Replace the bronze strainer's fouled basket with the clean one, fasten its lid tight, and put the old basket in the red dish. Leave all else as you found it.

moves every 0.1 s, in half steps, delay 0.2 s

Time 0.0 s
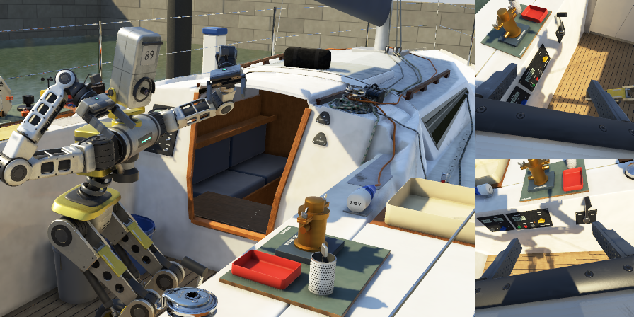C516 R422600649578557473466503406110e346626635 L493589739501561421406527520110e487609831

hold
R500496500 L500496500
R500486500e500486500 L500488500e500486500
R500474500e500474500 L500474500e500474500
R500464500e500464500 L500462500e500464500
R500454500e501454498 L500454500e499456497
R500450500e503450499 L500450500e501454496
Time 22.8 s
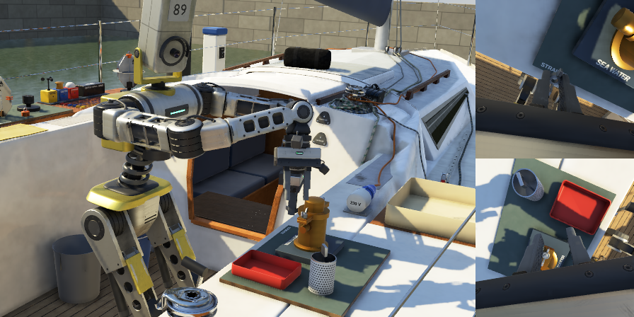C516 R543626595499598478400500504036e475585590 L546663655500600500476500403015e545601727

R526512541524556492500 L498528499
R515506524515532495500 L499514502
hold
R500500500501502498500 L500502500
hold
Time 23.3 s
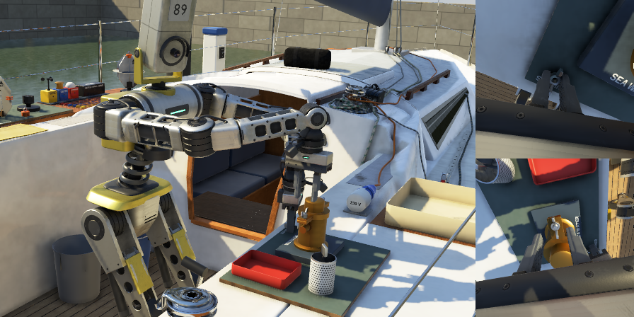C516 R549629605500600500413500549036e479588595 L546672655500600500476500403015e545604726

hold
R500518500 L500502500500500500521
R500534500
R500546500500498500500
R500548500 L501496498
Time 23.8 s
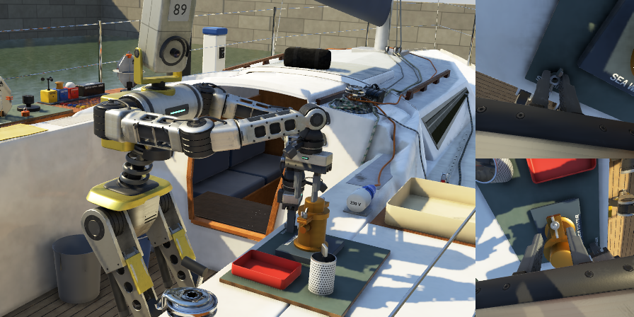C516 R549632605500600500413500549036e478590594 L546673655500600500476500403036e545604726

R500538500 L501476498
R500526500 L500450500
R500512500 L499426502
R500504500500500500464 L502410501
L506404502
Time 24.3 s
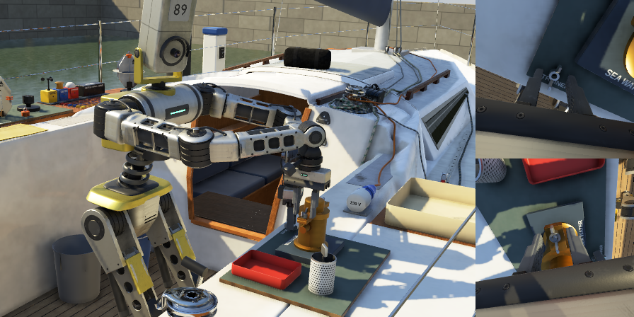C516 R549641605500600500413500549036e478595594 L546665655500600500476500403036e545600727

L513404506500502500505
L530410512498508489500
L548416517492516476511
L567428522486524462500
R500500500500494500500 L581438526483530453510
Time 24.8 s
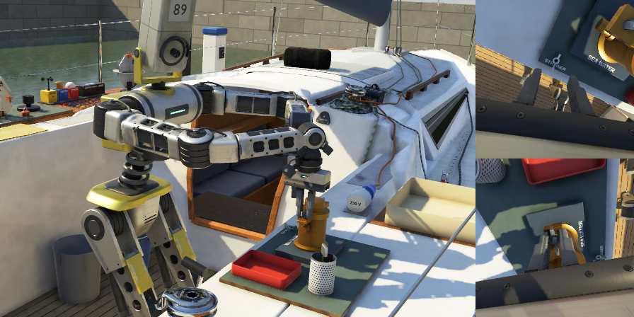C516 R549641605500600500413500549016e478595594 L551640657507600498472500404052e546588732

R502500501500460500500 L588446529480532451500
R502500501500426500500 L588450529476532453510
R500500500500410500500 L588452529472532455500
R500500500500408500500 L584454529470530459506
R500500500500408500500 L570460524474526466500
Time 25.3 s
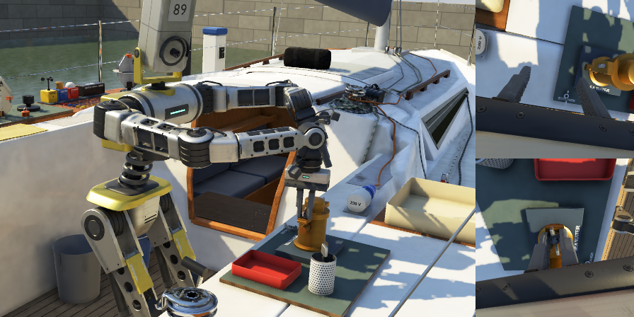C516 R549641605500600500401500514016e478594594 L574623664543586472445500416072e543586754

R500500500500408500500 L551468517480520475500
R500500500500408500500 L528482509488510485500
R500500500500414500500
R500500500500446500500 L500500500
hold
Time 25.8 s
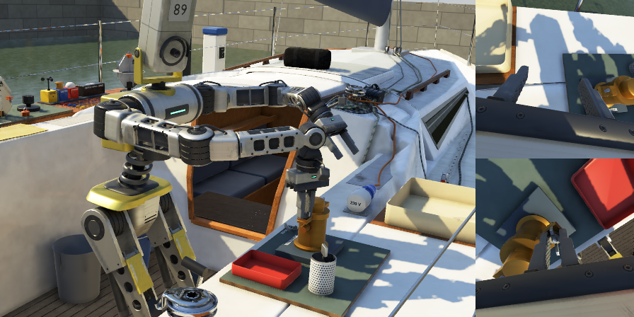C516 R549641605500600500425500433016e478593594 L588615669554567449431501427078e538588766

hold
hold
R500500500500500500530
hold
hold
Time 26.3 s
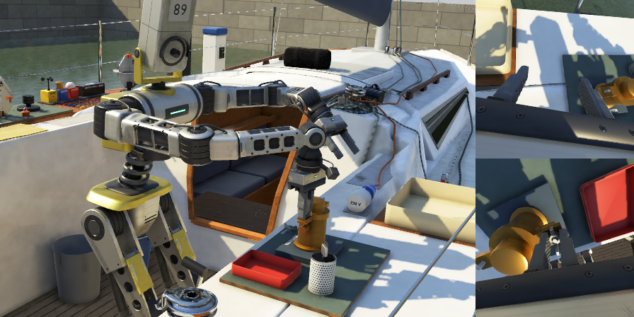C516 R549641605500600500437500422021e478593594 L588615669554567449431500427078e538588766

hold
R486496500500498500500
R462488499500496500500
R451486492500496500500
R457492482500496500500
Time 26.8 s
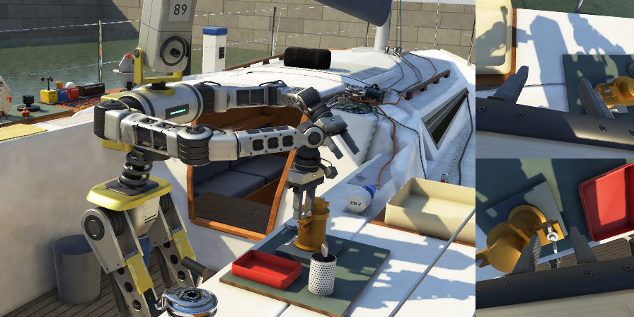C516 R545640605500600500438500422046e475593590 L588615669554567449431500427078e538588766

R478498471500496500500
R496500459500496500500
R517500456500496500500
R536500464499496502500
R545498479499494502500
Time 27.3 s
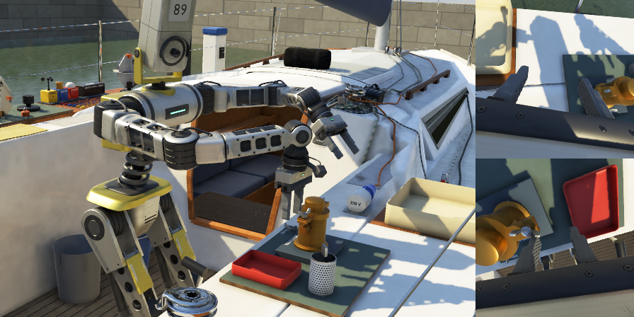C516 R541639598500600501441501419046e470593584 L588615669554567449431500427078e538588766

R546500499
R533500519498496499500
R518498535498494499500
R500498540499494497500
R480500542501496498500
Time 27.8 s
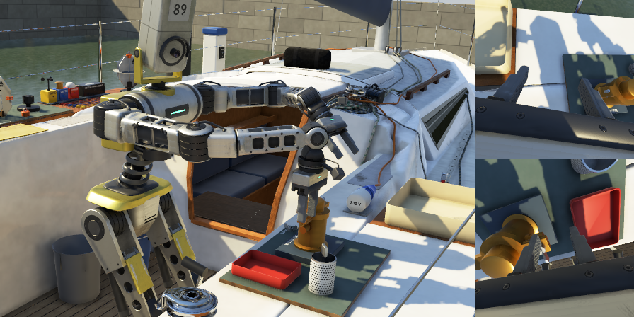C516 R549639598499600500445499416045e478591594 L588615669554567449431500427078e538588766

R461500530501496498500
R454500513502494501500
R459500490502494501500
R474500471
R492500461499496502500
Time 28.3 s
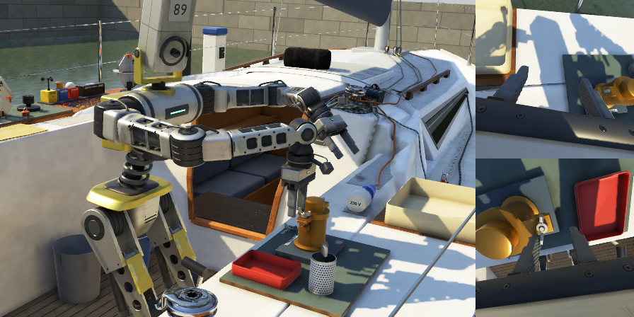C516 R541639603501600500450500414046e471593585 L588615669554567449431500427078e538588766

R514500457499494502500
R533500464
R545500479500496500500
R547500497498496499500
R537500520498496499500
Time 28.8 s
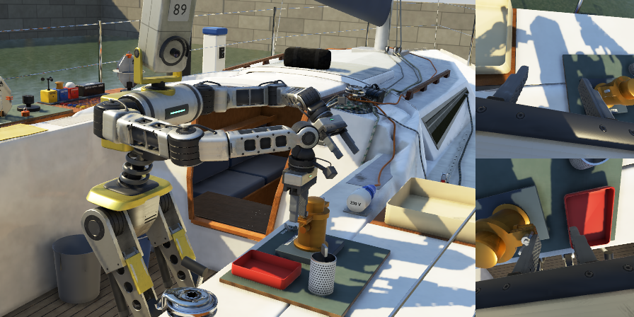C516 R546639595500600500453500412046e474591589 L588615669554567449431500427078e538588766

R519498534500494500500
R500498540501494498500
R483500541501494498500
R461502530500496500500
R454500513502496501500
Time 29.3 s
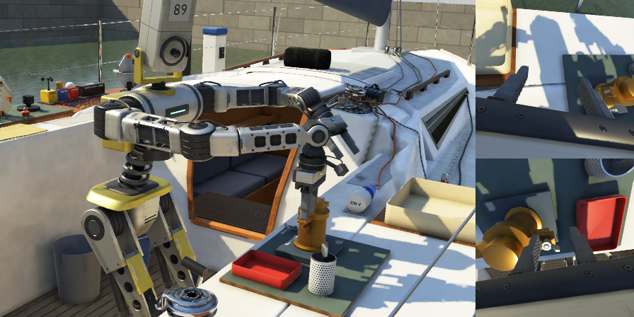C516 R549639602500600500458500409046e477591593 L588615669554567449431500427078e538588766

R456500490502494501500
R471500474500494500500
R491500463500496500500
R512500460499496502500
R531500463499496502500
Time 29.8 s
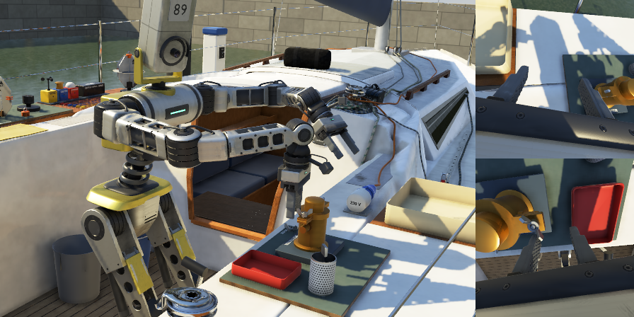C516 R541638599501600500462500407046e470592584 L588615669554567449431500427078e538588766

R545500479500496500500
R548500496500496500500
R540500516498494499500
R524498532498496499500 L500500500
R504498538499496497500
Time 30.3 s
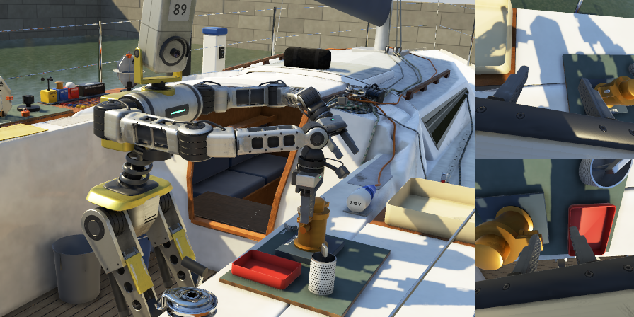C516 R550639596499600500467500406045e479590595 L588615669554567449431500427078e538588766

R483500541501494498500
R464500529
R454500513502496501500
R455500492500494500500
R467500474500494500500
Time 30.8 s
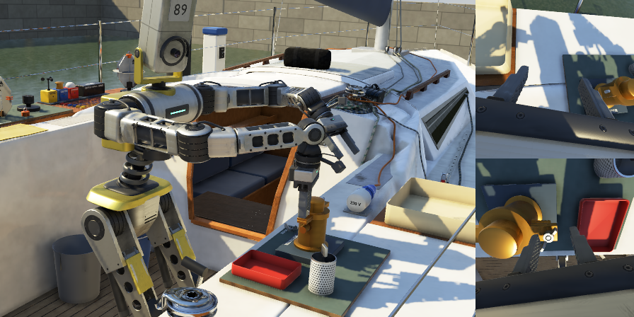C516 R545638603500600500470500404046e475591589 L588615669554567449431500427078e538588766

R488500464501496503500
R510500459501496503500
R530500465500496500500
R545500479500496500500
R549498498498496499500
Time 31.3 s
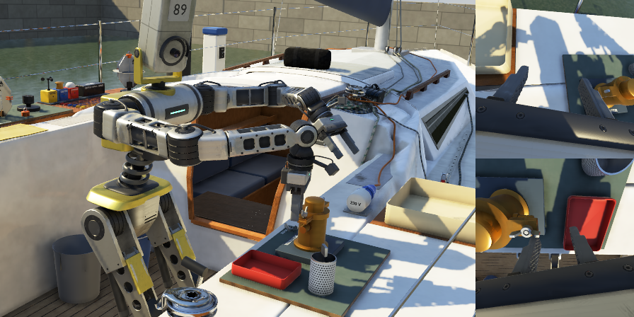C516 R544638595500600501475501403046e473591587 L588615669554567449431500427078e538588766

R543498518498494499500
R525500531
R504500538500496500500
R485500538501494498500
R466500530501494498500
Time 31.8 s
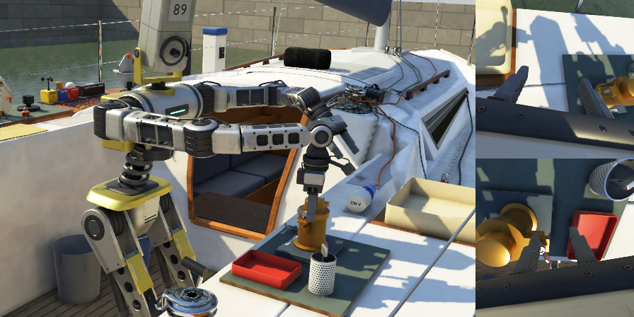C516 R552638599500600500479500402045e480589597 L588615669554567449431500427078e538588766

R456500509500496500500
R459500490500496500500
R484502495502496501500
R521504519
R534506529
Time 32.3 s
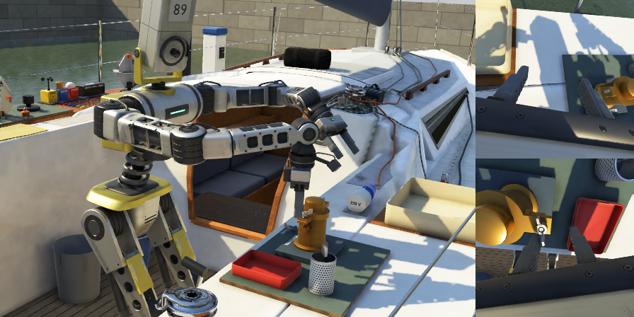C516 R544638602501600500484500401046e473591588 L588615669554567449431500427078e538588766

R521510516
R506510502
hold
R500502500
R500500500500500500460
